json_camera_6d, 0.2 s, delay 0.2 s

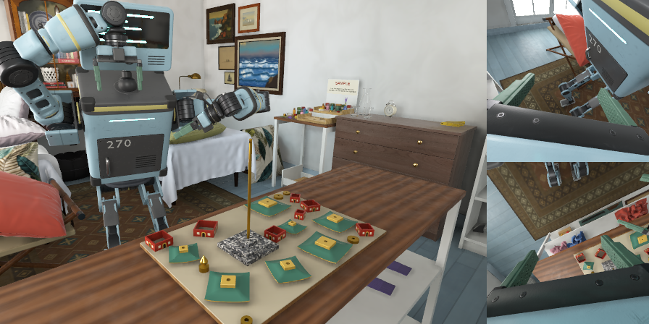R -392 -240 973, -1 96 29, 88 -13 46, 110. L -230 -112 1132, -87 46 16, 3 -29 96, 110. Base. Camera 477, 2 -96 -29
{"right": {"position": [-0.392, -0.240, 0.973], "rotation": [-0.479, -0.261, 0.838, 0.878, -0.127, 0.462], "gripper": 0.110}, "left": {"position": [-0.230, -0.112, 1.132], "rotation": [-0.485, -0.839, -0.246, 0.025, -0.295, 0.955], "gripper": 0.110}, "base": [0.000, 0.000, 0.000]}

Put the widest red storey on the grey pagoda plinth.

{"right": {"position": [-0.392, -0.240, 0.973], "rotation": [-0.479, -0.261, 0.838, 0.878, -0.127, 0.462], "gripper": 0.110}, "left": {"position": [-0.230, -0.112, 1.132], "rotation": [-0.482, -0.841, -0.247, 0.024, -0.295, 0.955], "gripper": 0.110}, "base": [0.030, 0.023, -0.016]}
